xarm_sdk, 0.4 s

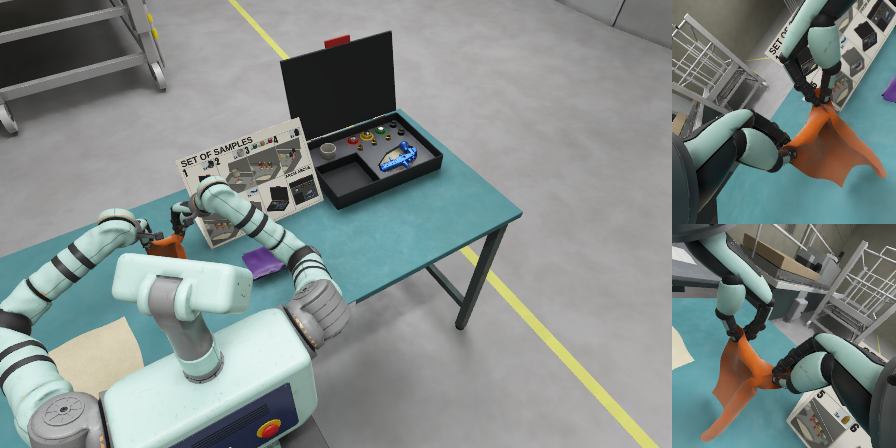R 532 -70 231, -4 34 -94, 94 33 8, 0, tips 12 38 103, 17 45 106, 3 44 105. L 527 14 230, -2 -3 -100, -96 27 2, 0, tips 15 -37 102, 18 -49 105, 4 -47 104. Base. Camera -386 -19 1180, 57 -34 -75, -51 -86 0
right.set_servo_cartesian([532.1, -70.4, 231.1, 175.1, -19.4, 111.2])
right.set_gripper_position(0)
right.move_thumb(12.1, 37.5, 103.4)
right.move_index(17.4, 45.5, 105.7)
right.move_middle(3.3, 44.4, 104.9)
left.set_servo_cartesian([527.4, 14.1, 229.6, 179.1, -1.8, -105.5])
left.set_gripper_position(0)
left.move_thumb(14.7, -36.9, 102.4)
left.move_index(17.6, -49.0, 105.3)
left.move_middle(3.6, -46.6, 104.3)
base.move(0.0, 0.0, 0.0)

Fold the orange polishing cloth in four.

right.set_servo_cartesian([524.1, -67.4, 214.9, 175.2, -19.4, 111.2])
right.move_thumb(14.0, 47.6, 99.5)
right.move_index(16.9, 35.7, 101.6)
right.move_middle(3.8, 41.0, 102.8)
left.set_servo_cartesian([519.1, 18.4, 214.6, 179.1, -1.8, -105.4])
left.set_gripper_position(2)
left.move_thumb(14.7, -48.8, 97.3)
left.move_index(16.8, -36.4, 100.2)
left.move_middle(4.0, -43.3, 102.5)
